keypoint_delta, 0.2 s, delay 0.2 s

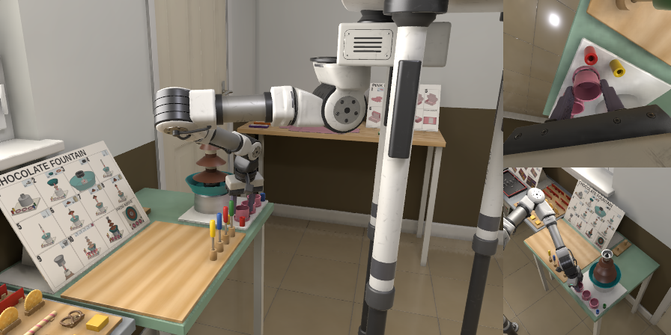R -31 513 1232, -9 97 24, -93 0 -37, 47. Base. Camera 562, 0 29 96, 100 0 0

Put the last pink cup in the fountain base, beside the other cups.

R500509500513500505487500495
